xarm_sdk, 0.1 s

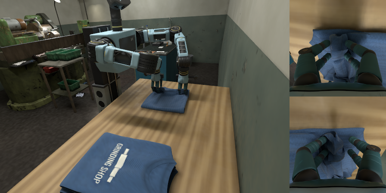R 265 107 46, -1 20 -98, -6 98 20, 50, tips 18 -33 131, 19 33 131, -19 34 131, -19 -33 131. L 450 123 45, -2 20 -98, 7 -98 -20, 32, tips 18 24 130, 19 -24 131, -19 -24 130, -19 25 131. Base. Camera 633 -865 536, -39 79 -47, 91 41 -6
right.set_servo_cartesian([264.6, 107.0, 45.6, 168.4, 0.0, -176.2])
right.set_gripper_position(380)
right.move_thumb(18.3, -33.0, 131.1)
right.move_index(18.6, 33.1, 131.0)
right.move_middle(-18.6, 33.7, 131.0)
right.move_ring(-18.6, -33.4, 130.8)
left.set_servo_cartesian([450.4, 123.0, 45.3, -168.6, 0.3, 4.0])
left.set_gripper_position(246)
left.move_thumb(18.2, 24.2, 130.3)
left.move_index(18.6, -24.4, 130.8)
left.move_middle(-18.6, -24.4, 130.3)
left.move_ring(-18.6, 24.5, 130.5)
base.move(0.0, 0.0, 0.0)

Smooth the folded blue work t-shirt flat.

right.set_servo_cartesian([266.0, 99.9, 45.2, 168.4, -0.1, -176.2])
right.set_gripper_position(382)
right.move_thumb(18.3, -33.8, 130.7)
right.move_index(18.6, 33.0, 131.1)
right.move_middle(-18.6, 33.4, 131.0)
right.move_ring(-18.6, -34.5, 130.6)
left.set_servo_cartesian([451.1, 113.9, 45.6, -168.6, 0.3, 4.0])
left.set_gripper_position(247)
left.move_index(18.6, -24.6, 130.7)
left.move_middle(-18.6, -24.5, 130.3)
left.move_ring(-18.6, 24.0, 130.6)
base.move(0.0, 0.2, 0.0)
